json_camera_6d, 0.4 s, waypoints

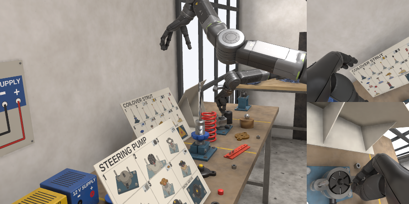R 398 53 1677, 20 95 26, -42 -15 89, 0, tips 15 39 124, 17 52 125, 7 45 63, -10 43 56, -22 42 51. L 106 -245 1295, 5 97 23, 88 7 -47, 96, tips 15 12 123, 21 -106 124, 4 -106 125, -13 -107 122, -28 -104 102. Base. Camera 567, -5 -97 -23
{"right": {"position": [0.398, 0.053, 1.677], "rotation": [-0.884, 0.286, -0.369, -0.422, -0.153, 0.894], "gripper": 0.000, "thumb": [0.015, 0.039, 0.124], "index": [0.017, 0.052, 0.125], "middle": [0.007, 0.045, 0.063], "ring": [-0.010, 0.043, 0.056], "little": [-0.022, 0.042, 0.051]}, "left": {"position": [0.106, -0.245, 1.295], "rotation": [0.473, -0.223, 0.852, 0.879, 0.066, -0.471], "gripper": 0.096, "thumb": [0.015, 0.012, 0.123], "index": [0.021, -0.106, 0.124], "middle": [0.004, -0.106, 0.125], "ring": [-0.013, -0.107, 0.122], "little": [-0.028, -0.104, 0.102]}, "base": [0.000, 0.000, 0.000]}

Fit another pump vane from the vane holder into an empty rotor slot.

{"right": {"position": [0.400, 0.066, 1.680], "rotation": [-0.888, 0.284, -0.361, -0.414, -0.153, 0.897], "gripper": 0.000, "thumb": [0.016, 0.048, 0.121], "index": [0.018, 0.040, 0.121], "middle": [0.007, 0.045, 0.063], "ring": [-0.010, 0.044, 0.055], "little": [-0.021, 0.041, 0.052]}, "left": {"position": [0.106, -0.245, 1.295], "rotation": [0.474, -0.224, 0.852, 0.879, 0.066, -0.472], "gripper": 0.096, "thumb": [0.015, 0.012, 0.123], "index": [0.021, -0.106, 0.124], "middle": [0.004, -0.106, 0.125], "ring": [-0.013, -0.107, 0.122], "little": [-0.028, -0.104, 0.102]}, "base": [0.000, 0.000, 0.000]}
